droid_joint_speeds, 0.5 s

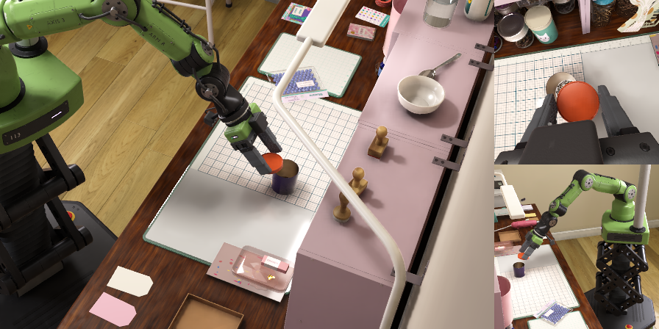R joints -43 62 -5 78 6 3 15, 526 376 111, 56 27 -78, 43 -90 0, 60. Torso joints 214. Camera 1340 -579 1431, -46 50 -73, 69 72 6

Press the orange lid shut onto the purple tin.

[-0.06, 0.16, 0.00, -0.37, 0.08, 0.14, 0.03, 0.47, 0.000]
